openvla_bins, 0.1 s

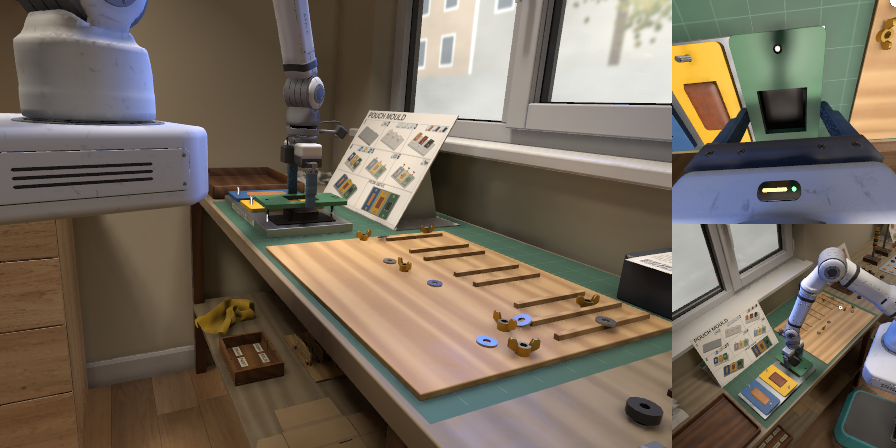R -78 -60 1027, -5 97 25, 43 25 -87, 99. Base. Camera 270, 5 -97 -24

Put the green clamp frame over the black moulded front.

128 130 129 128 127 128 207 128 128 128
